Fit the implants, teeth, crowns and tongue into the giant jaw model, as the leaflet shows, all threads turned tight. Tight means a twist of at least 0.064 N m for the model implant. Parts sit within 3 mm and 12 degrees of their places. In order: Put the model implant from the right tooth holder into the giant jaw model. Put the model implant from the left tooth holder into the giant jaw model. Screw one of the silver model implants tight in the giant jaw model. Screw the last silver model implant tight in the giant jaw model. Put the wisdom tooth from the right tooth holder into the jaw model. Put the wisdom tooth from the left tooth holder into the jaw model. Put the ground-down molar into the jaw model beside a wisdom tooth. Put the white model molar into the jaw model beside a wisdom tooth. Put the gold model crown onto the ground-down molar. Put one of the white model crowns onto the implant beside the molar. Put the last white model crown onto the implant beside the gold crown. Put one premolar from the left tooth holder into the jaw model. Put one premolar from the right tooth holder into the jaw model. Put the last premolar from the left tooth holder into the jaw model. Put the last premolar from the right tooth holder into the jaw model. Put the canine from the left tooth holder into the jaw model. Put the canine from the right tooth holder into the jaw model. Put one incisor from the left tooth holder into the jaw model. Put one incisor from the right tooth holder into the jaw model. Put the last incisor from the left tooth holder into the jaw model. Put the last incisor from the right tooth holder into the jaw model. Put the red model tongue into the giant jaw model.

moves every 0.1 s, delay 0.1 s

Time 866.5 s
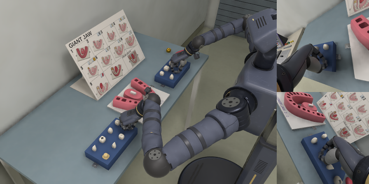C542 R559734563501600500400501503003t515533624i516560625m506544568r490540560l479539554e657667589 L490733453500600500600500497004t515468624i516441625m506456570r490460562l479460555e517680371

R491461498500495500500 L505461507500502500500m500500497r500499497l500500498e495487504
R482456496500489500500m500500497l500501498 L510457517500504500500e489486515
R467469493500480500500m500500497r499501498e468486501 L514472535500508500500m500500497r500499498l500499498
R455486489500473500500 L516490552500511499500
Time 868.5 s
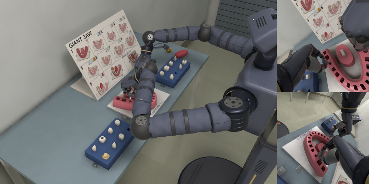C542 R511721529500600500469500405004t515533624i516560625m507545562r490543556l478541551e592671567 L491720498500600500593500462004t515467624i516441626m507455562r490458556l478459551e506680408

hold
hold
R501505500500499499500 L499505500
R501509501e500501499 L499510500t503483495r499499499
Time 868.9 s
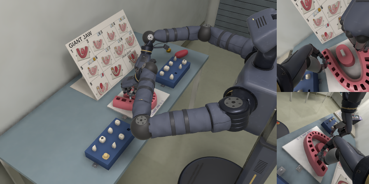C542 R511721529500600500470500405004t515533624i516560625m507545562r490543556l478541551e592671567 L491720498500600500593500462004t515467624i516441626m507455562r490458556l478459551e506680408

R501510501 L500511501
R500509501 L500509501
R501509501 L500508500
R500509500 L500508500
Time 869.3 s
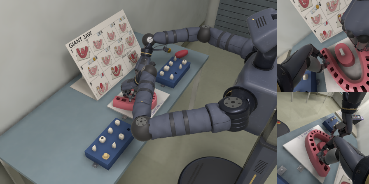C542 R511725530500600500470500405004t515533624i516560625m507545562r490543556l478541551e592672567 L491725498500600500593500462004t516467624i516441626m507455562r489457556l478458551e506682408

R500510500 L500510499
R500510500 L500510499
R500506500 L500506499
hold
